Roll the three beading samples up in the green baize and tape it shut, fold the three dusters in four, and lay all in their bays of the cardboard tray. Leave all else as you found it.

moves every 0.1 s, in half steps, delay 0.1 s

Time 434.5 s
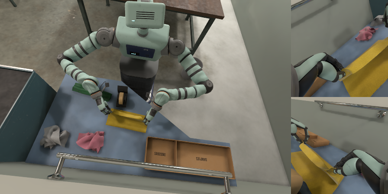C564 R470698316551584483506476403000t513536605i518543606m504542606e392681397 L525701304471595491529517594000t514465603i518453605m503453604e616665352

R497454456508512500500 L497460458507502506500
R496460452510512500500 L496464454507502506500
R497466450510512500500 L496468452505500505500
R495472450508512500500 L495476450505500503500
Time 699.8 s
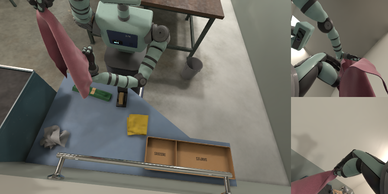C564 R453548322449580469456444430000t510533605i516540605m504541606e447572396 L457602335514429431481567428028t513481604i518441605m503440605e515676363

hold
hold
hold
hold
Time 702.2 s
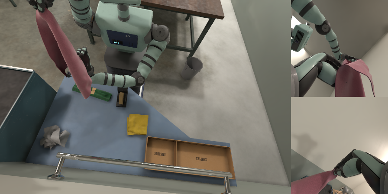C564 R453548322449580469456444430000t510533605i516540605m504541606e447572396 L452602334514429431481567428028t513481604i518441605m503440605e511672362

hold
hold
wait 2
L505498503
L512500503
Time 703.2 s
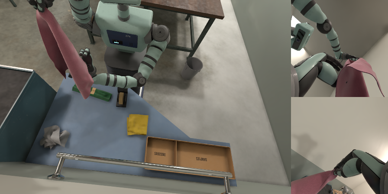C564 R453548322449580469456444430000t510533605i516540605m504541606e447572396 L455604334513429431481567428028t513481604i518441605m503440605e514674362

L509510504
L507512506
L505514503
L503516503
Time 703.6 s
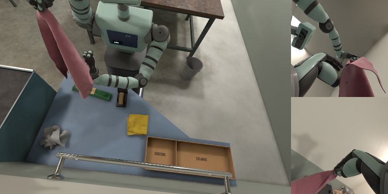C564 R453548322449580469456444430000t510533605i516540605m504541606e447572396 L457606334513429431481567428028t513481604i518441605m503440605e516676362

L501514504
L499512504
L499510504
L501506504
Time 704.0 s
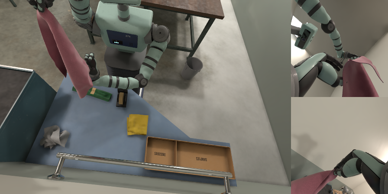C564 R453548322449580469456444430000t510533605i516540605m504541606e447572396 L457610334514429431481567428028t513481604i518441605m503440605e517678363

L501502504
hold
hold
hold
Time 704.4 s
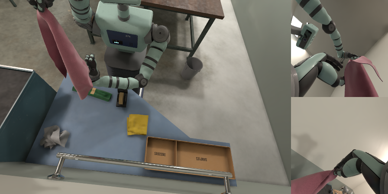C564 R453548322449580469456444430000t510533605i516540605m504541606e447572396 L457612334513429431481567428028t513481604i518441605m503440605e517679364

hold
hold
L500494502
hold
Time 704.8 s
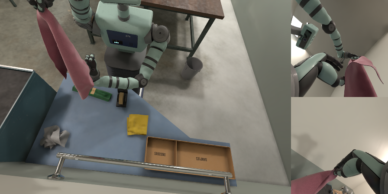C564 R453548322449580469456444430000t510533605i516540605m504541606e447572396 L457612334514429431481567428028t513481604i518441605m503440605e517679364

hold
hold
hold
hold
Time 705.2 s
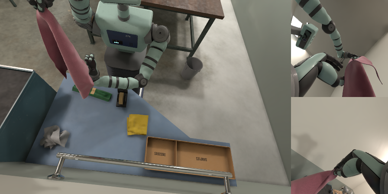C564 R453548322449580469456444430000t510533605i516540605m504541606e447572396 L457611334514429431481567428028t513481604i518441605m503440605e517679364

hold
hold
hold
hold
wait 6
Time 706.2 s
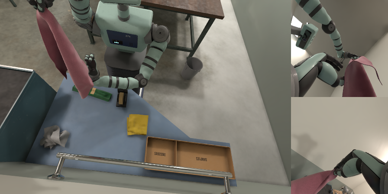C564 R453548322449580469456444430000t510533605i516540605m504541606e447572396 L457611334514429431481567428028t513481604i518441605m503440605e517679364

hold
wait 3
L500494502
L500490502
L498486500
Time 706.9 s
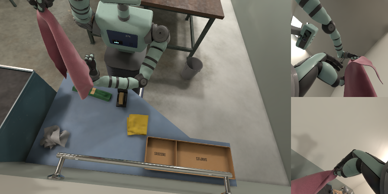C564 R453548322449580469456444430000t510533605i516540605m504541606e447572396 L457611334514429431481567428028t513481604i518441605m503440605e517678364

L496484499
L496482499
L496482501
L496482501
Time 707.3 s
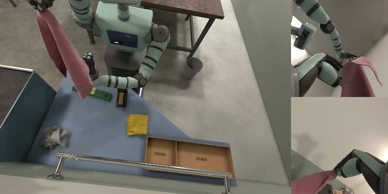C564 R453548322449580469456444430000t510533605i516540605m504541606e447572396 L456608334514429431481567428028t513481604i518441605m503440605e515676363

L498482502
L499482504
L499482504
L499482506
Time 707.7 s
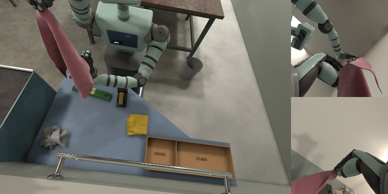C564 R453548322449580469456444430000t510533605i516540605m504541606e447572396 L455605334514429431481567428028t513481604i518441605m503440605e514674362

L500482508
L500486508
L500490508
hold
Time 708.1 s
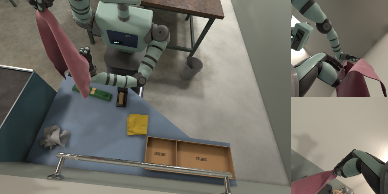C564 R453548322449580469456444430000t510533605i516540605m504541606e447572396 L455602334514429430481567428028t513481604i518441605m503440605e514673362

hold
hold
hold
hold
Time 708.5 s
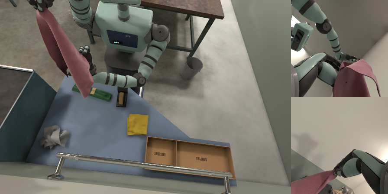C564 R453548322449580469456444430000t510533605i516540605m504541606e447572396 L455601335514429431481567428028t513481604i518441605m503440605e514673362

hold
hold
hold
hold
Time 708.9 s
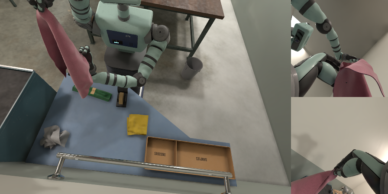C564 R453548322449580469456444430000t510533605i516540605m504541606e447572396 L455601335514429431481567428028t513481604i518441605m503440605e514673362

hold
hold
hold
hold
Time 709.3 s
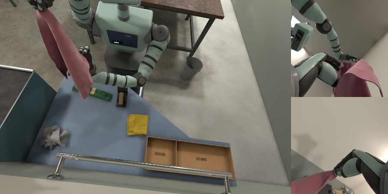C564 R453548322449580469456444430000t510533605i516540605m504541606e447572396 L455601335514429431481567428028t513481604i518441605m503440605e514673362

hold
hold
hold
hold
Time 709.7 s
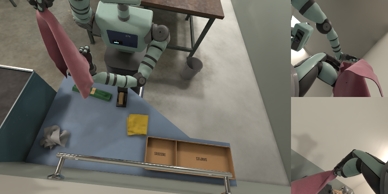C564 R453548322449580469456444430000t510533605i516540605m504541606e447572396 L455601335514429431481567428028t513481604i518441605m503440605e514673362

hold
hold
hold
hold
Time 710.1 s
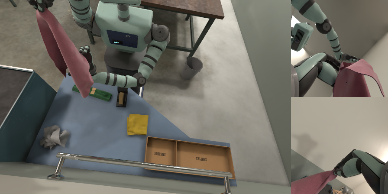C564 R453548322449580469456444430000t510533605i516540605m504541606e447572396 L455601335514429431481567428028t513481604i518441605m503440605e514673362

hold
Lt500498500i500501500m500501500
L502498500t500496500
Lt501491498i500505499m500503499
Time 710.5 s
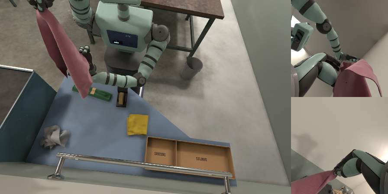C564 R453548322449580469456444430000t510533605i516540605m504541606e447572396 L455601335514429431481567428027t513481604i518441605m503440605e514673362

L500500500t501486497i500508498m500504499
L500500500t501488497i500508498m500504499
L500500500m500503500
Lt500495499i500504500m500503500
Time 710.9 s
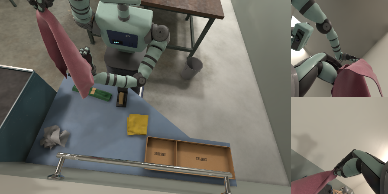C564 R453548322449580469456444430000t510533605i516540605m504541606e447572396 L455602334514429431481567428009t514468602i518448603m503444604e514673362

Lm500503500
L502496502t500497499i500503499m500503499
Lt500497499i500503499m500503499
Lt500496499i500503499m500503499
